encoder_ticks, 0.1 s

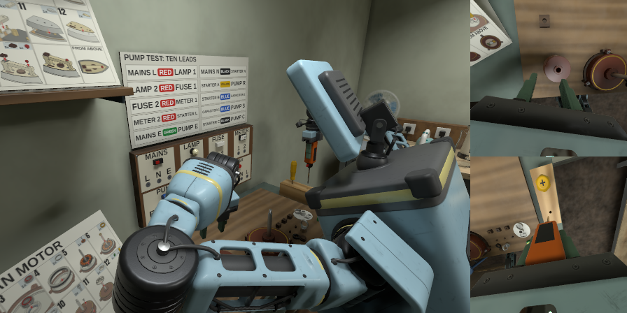R joints 151 66 -108 92 -76 104 25, 482 -443 255, -4 0 -100, 0 -100 0, 42. L joints 148 63 -102 130 -81 84 52, 422 251 219, 24 -7 -97, -26 -97 0, 45. Torso joints 397. Base. Camera -31 664 651, 63 -70 -33, -74 -67 1
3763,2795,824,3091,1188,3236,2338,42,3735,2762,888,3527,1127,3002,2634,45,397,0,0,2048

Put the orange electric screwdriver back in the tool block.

3749,2802,821,3083,1172,3223,2325,32,3735,2763,888,3527,1127,3002,2634,45,397,0,0,2048
